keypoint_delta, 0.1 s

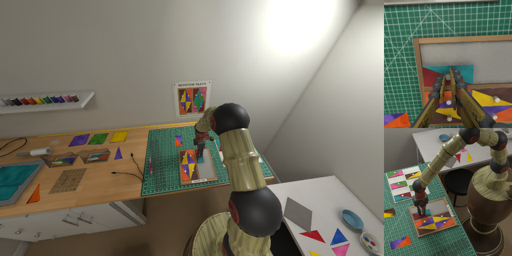R 58 823 579, 0 100 -1, 14 -1 -99, 10. Base. Camera 863, 0 69 73, 100 0 0

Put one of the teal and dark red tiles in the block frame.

R498501501501500491498500510
